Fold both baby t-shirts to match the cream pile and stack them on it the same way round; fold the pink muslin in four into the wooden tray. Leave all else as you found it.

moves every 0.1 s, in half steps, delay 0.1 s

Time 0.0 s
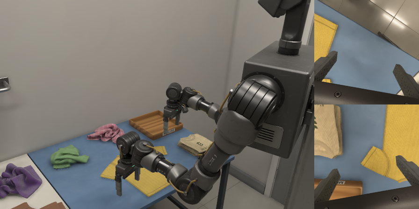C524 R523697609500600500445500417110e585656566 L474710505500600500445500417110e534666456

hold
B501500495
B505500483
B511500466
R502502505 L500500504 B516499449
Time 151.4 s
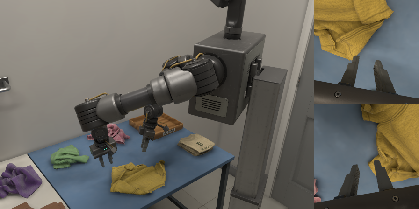C524 R487713582479598493521498402030e524621639 L446713548510598519415518451035e446615482

R503498504504478502500 L527510521491490500500
R503500504504476500500 L530510525491490500500
R503500504504474500500 L533510524491490500500
R501500503504472502500 L534510526490490502500
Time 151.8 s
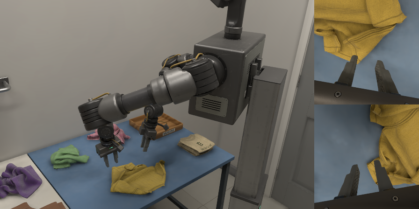C524 R487713583480598493536501407030e523619640 L452715553509599513418515444036e447618490

R503500504504470502503 L533514524490490502500e511508548
R504500505506470501500 L533514524490490502500
R504500505506470501500 L527514521492492503500
R503500504505466503500 L525516517494494503500
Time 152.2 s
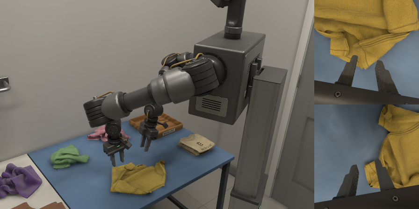C524 R488713583480598492555504417033e522617640 L459718557507600507422510438036e450620499

R502500505505464503500e494484503 L520518513494496503500
R502500505505464503500 L515520510495498504500
R503502504506464501500 L512524508495500504500
R503502506506464501500 L512530508495500504500
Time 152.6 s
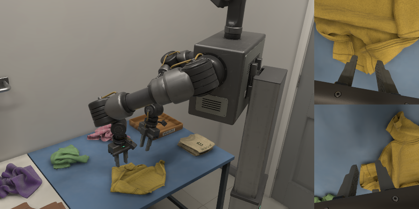C524 R488714584481598491574508433033e521614641 L462722560504600504423506436036e453623504

R502500505505464503500 L510534507495500504500
R503500506505462503500 L508536506497500505500
R503500506507462504500e493482501 L506532505497500505500
R503500504507462504500 L504524505
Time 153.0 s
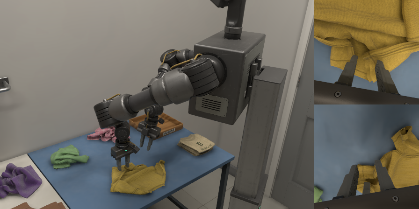C524 R489714586481598490588512455033e520612641 L464729561501600501423501436036e457627509

R503500504505462503500 L504518502499500502500
R504502505505462503500
R503500506505462503500 L502502501500500500494
R503500506505462503500
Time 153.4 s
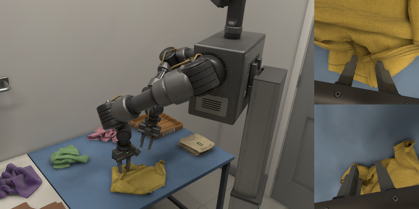C524 R489714587482598489597516481033e519609642 L464732561500600501423500436032e458629510

R503500506505464503500e492482498 L500500500500500500493
R504500505505464503500 L498500499
R503500504504464505500e500494504 L499500497500500500495
R502500505504466505500 L499500497
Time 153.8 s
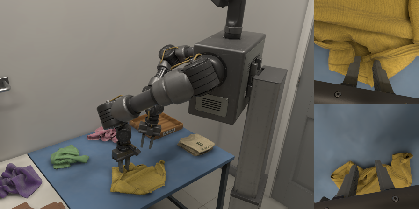C524 R490714588483598488598518507033e518606642 L464732561500600501423501436020e458629510

R503502506505468503500e507506508 L498498499500500500495
R502500505505470503500
R503502504504470502500e507506508 L498500499500500500493
R501500503503472504500 L497500496
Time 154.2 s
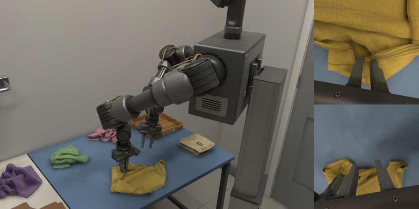C524 R490714589483598488594520529033e519607643 L464732561500600501423501436006e458629510

R503500504503474504500 L497500496500500500495
R503500504504476505500
R503500504504478502500e504502505 L500500500
R503500504504480502500
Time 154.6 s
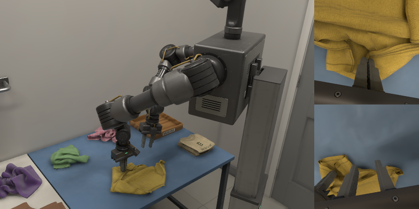C524 R491714589483598487587521545033e520607644 L463732561500600501423501436002e458629509

R503500504502482501500e508508506
R501500503502486501500 L500500500
R499500502502488501500
R500500500
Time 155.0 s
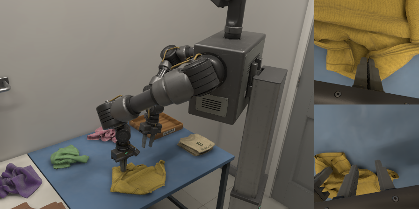C524 R491714590484598487581521554033e521607645 L463732561500600501423501436002e458628509

hold
hold
hold
R494502495 L500490500
R488506489501498498500 L497482501499500502500
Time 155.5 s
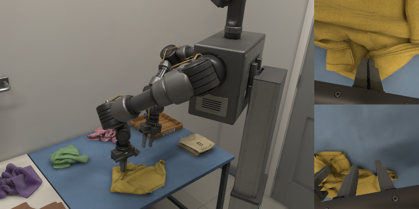C524 R491714590484598487581521555033e520607644 L463731561500600501423500436002e458628509

R480508483503498499500 L496474500
R479510480504498497500 L494472499
R475510478504498497500 L494474499
R473512477504496497500 L492476498
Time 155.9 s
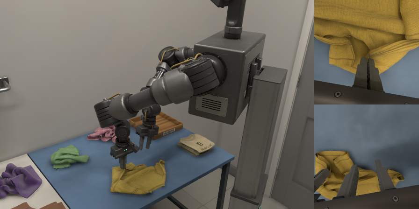C524 R486716586486598488580518557033e517609638 L462726561499600500423500436002e456625508

R472512476504496497500 L487480500
R471512474504496497500 L480484499502500496500
R469512473504498497500 L470488498503500495500
R467514472504498497500 L460490495506500492500
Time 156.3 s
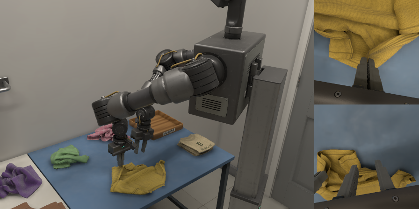C524 R480719581488599490579515559033e513611628 L458722561501600501423502436002e454623507

R469514473504496497500 L452490493507502490500e482480482
R471514474504496497500e492524451 L447490493509502491500
R472512476504498497500e496524455 L445490494509500491500
R474510480504498497500e497526453 L446492495510500489500
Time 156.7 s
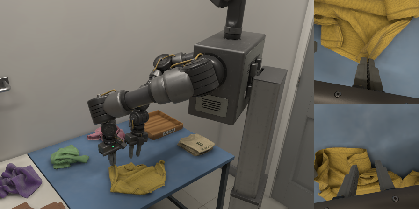C524 R474722576491599493578512561033e512615619 L448721559508599507423510437002e450620503

R476508481504496497500e498518456 L449492494508500488500
R480510483e499516459 L454494494507500490500
R483508485501498498500e498510465 L463494494505500494500
R488506489 L472496497505500496500
